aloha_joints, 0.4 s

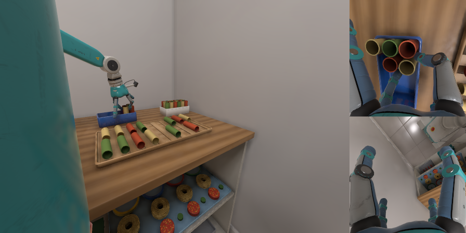R joints 147 53 -123 89 143 -82 -47, 450 -178 347, 0 0 -100, 0 100 0, 126, tips 0 -73 123, 72 0 123, 0 72 123, -72 0 123. L joints 107 123 -128 97 -88 51 -57, 320 703 79, 26 19 -95, 65 -76 2, 33, tips 0 24 123, 96 0 109, 0 -23 123, -94 0 110. Torso joints 334. Base. Head 50 17. Camera 138 72 218, 61 74 -30, 77 -64 0
[1.864, 2.141, -2.226, 1.690, -1.535, 0.894, -0.988, 0.26, 0.000, 0.024, 0.123, 0.096, 0.000, 0.109, 0.000, -0.023, 0.123, -0.094, 0.000, 0.110, 2.571, 0.919, -2.155, 1.551, 2.499, -1.435, -0.823, 1.00, 0.000, -0.073, 0.123, 0.072, 0.000, 0.123, 0.000, 0.072, 0.123, -0.072, 0.000, 0.123, 0.334, 0.000, 0.000, 0.000, 0.880, 0.300]

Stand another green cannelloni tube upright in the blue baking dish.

[1.871, 2.180, -2.109, 1.702, -1.529, 1.018, -0.997, 0.26, 0.000, 0.024, 0.123, 0.096, 0.000, 0.108, 0.000, -0.022, 0.123, -0.096, 0.000, 0.108, 2.571, 0.920, -2.155, 1.552, 2.499, -1.435, -0.823, 1.00, 0.000, -0.073, 0.123, 0.072, 0.000, 0.123, 0.000, 0.072, 0.123, -0.072, 0.000, 0.123, 0.334, 0.000, 0.000, 0.000, 0.878, 0.299]
